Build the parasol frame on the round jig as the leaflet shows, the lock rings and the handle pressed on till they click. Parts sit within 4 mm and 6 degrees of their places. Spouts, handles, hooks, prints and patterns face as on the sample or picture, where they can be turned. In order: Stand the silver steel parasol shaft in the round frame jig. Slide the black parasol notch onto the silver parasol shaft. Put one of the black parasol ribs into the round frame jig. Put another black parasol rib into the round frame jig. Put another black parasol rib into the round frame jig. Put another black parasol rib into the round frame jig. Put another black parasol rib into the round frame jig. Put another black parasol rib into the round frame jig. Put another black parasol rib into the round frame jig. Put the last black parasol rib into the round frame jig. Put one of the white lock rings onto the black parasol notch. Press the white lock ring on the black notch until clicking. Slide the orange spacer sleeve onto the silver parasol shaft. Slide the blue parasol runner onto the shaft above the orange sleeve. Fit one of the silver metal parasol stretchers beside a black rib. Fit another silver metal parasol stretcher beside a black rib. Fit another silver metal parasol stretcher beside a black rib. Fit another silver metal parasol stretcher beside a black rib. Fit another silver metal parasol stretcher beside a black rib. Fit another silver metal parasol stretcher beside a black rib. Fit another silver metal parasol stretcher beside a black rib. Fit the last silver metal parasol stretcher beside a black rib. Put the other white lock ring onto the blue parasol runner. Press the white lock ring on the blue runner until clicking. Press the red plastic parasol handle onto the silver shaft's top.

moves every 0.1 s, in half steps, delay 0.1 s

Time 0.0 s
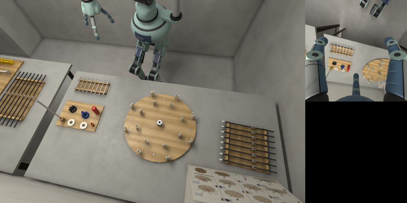C562 R419649446500600499590500456142t500418647i571541647m429541647e464569518

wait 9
Rt500501500i499500500m501500500
R500496500t500512500i490494500m510494500
R500492500
Rt500510499i491495499m509495499
Rt500507499i491495499m509495499
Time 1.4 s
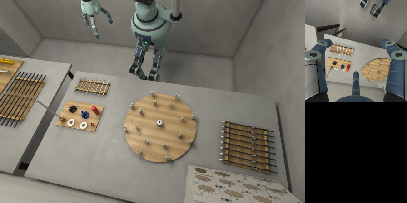C562 R419648446500600499590500456126t500429647i561535647m439535647e464569519

Rt500506500i490495500m510495500
Rt500505500i490494500m510494500
Rt500506500i489494500m511494500
Rt500507500i490494500m510494500
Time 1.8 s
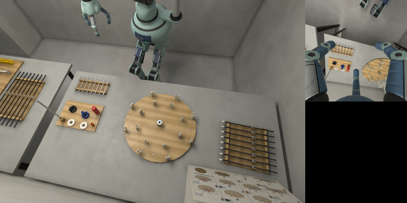C562 R419648446500600499590500456106t500436647i552530647m448530647e464569519

Rt500508500i490494500m510494500
Rt500508500i490494496m510494496
Rt500509500i490494492m510494492
Rt500509500i488493487m512493487 B502501501
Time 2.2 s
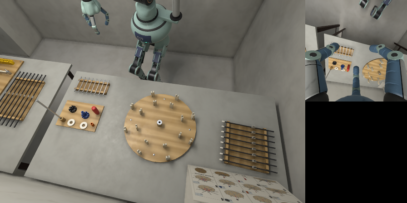C562 R419648446500600499590500456077t500446646i537522644m463522644e464569519

Rt500510498i490494490m510494490 B509505505
Rt500512493i490494494m510494494 B519511511
Rt500512489i491495498m509495498 B530517516
Rt500512489i495497499m505497499 B539522521
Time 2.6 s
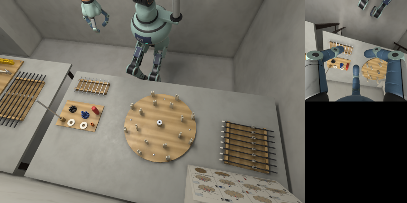C562 R422648439500600499591499458048t500461642i524514633m476514633e465569514

Rt500510493i496498500m504498500 B546527525
Rt500508497 B551530528
Rt500506499i498499500m502499500 B554532529
Rt500505500 B555533531
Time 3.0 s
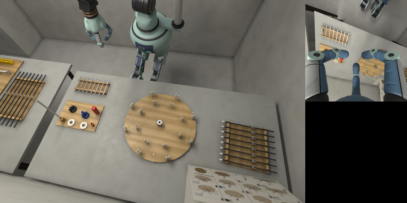C562 R431648411500600499594500466032t500473633i519511633m481511633e468569492

Rt500504500 B556534532
Rt500503500 B555532531
B551530528
B545526524
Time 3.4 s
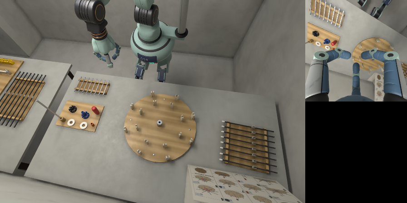C562 R445648380500600499597500475028t500478633i519511633m481511633e475569464

B537522520
B529517516
B520512512
B510506506
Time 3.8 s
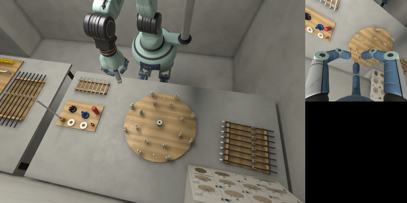C562 R456648361500600499598500480027t500478633i519511633m481511633e481569444

hold
hold
hold
hold
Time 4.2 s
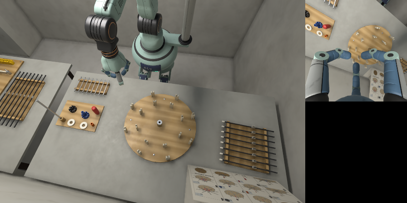C562 R457648360500600499598500481027t500478633i519511633m481511633e482569441

hold
hold
R497500500502498501500
R482508494504492508500
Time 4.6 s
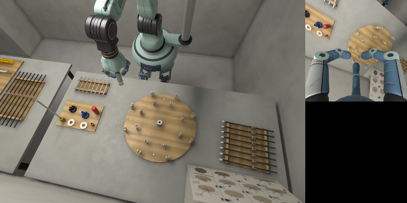C562 R457648360500600499598500481027t500478633i519511633m481511633e482569442

R461516488510484517500
R436526482518472529500
R417534477524462538500
R408540473530460543500
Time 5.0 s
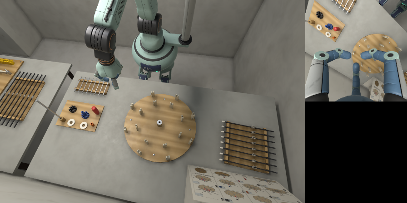C562 R446652357484598508599516498027t500478633i519511633m481511633e480571435

R407540474534460541500
R407540474538462539500
R405540473541462539500
R403542472544464538500
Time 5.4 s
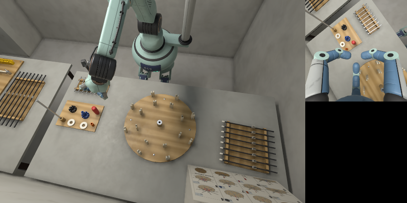C562 R424661352452585524586539533027t500478633i519511633m481511633e476578419

R404542475546468535500
R404542475549470535500
R402544474552472534500
R402544474555476534500
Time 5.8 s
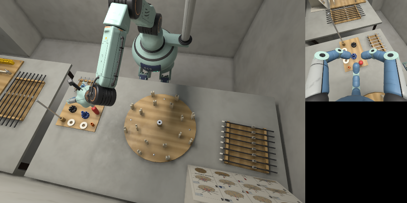C562 R406668348430563534567541562027t500478633i519511633m482511633e470591402

R401544475557480533500
R401544475559482532500
R400544477558486529500
R405542483552492527500
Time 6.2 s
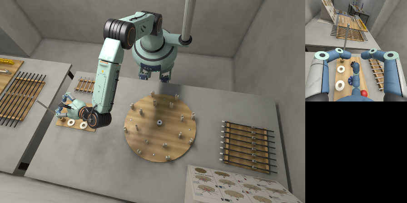C562 R381677342413524542547519586027t500478633i519511633m482511633e462613386

R416536492542494521500
R436524502526496512500
R454514511512498507500
R476506509
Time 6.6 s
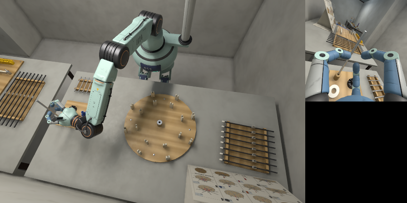C562 R366683341410503543543501590027t500478633i519511633m482511633e452634380

hold
hold
hold
hold
R492500504
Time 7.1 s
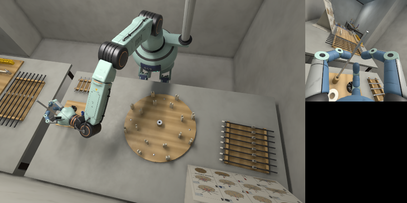C562 R363684342410501543543501590027t500478633i519511633m482511633e450636381

R481500508
R469500514
R462502517
R469502514
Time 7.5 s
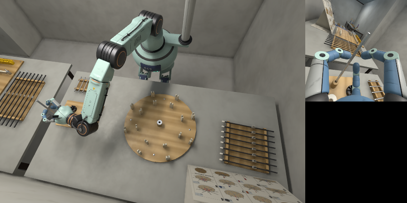C562 R358684344410501543543501590027t500478633i519511633m482511633e448636381

R480500510
R489498504
hold
R500500500
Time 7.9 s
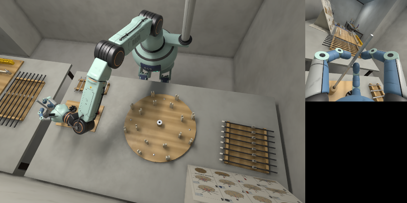C562 R354684346410501543543501590027t500478633i519511633m482511633e446636383

hold
Rt500505500i496497500m504497500
hold
Rt500505500i495497500m505497500
Rt500504500i495497500m505497500
Rt500504500i495498500m505498500
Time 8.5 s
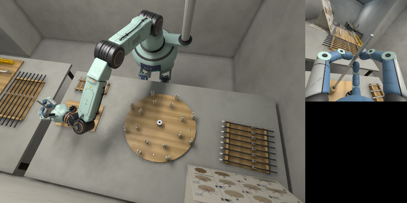C562 R354684346410501543543501590018t500483633i515508633m485508633e446636383

Rt500504500i495497500m505497500
Rt500499499i495497499m505497499
Ri495496499m500499499
Rt500502499i499499499m501499499
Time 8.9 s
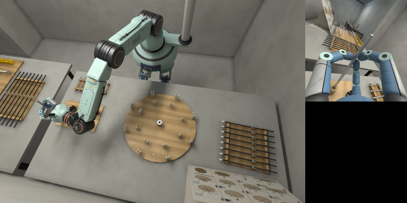C562 R354684346410501543543501590010t500486634i511507634m490507634e446636383

Rt500506498i498498498m503498498
Rt500508496i495497495m507495495
Rt500509495i493494494m509494493
hold
